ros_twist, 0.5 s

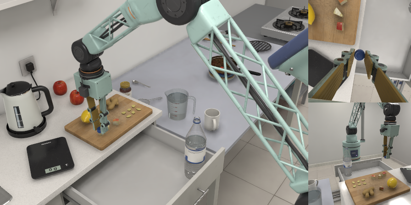R 878 24 1063, -2 -1 -100, -100 -2 2, 30. Camera -21 761 1928, 53 -64 -55, -78 -63 -2

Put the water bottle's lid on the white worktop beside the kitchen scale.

twist: {linear: {x: 0.101, y: 0.088, z: -0.163}, angular: {x: 0.00, y: 0.00, z: -0.25}}
gripper: {position: 0.024}
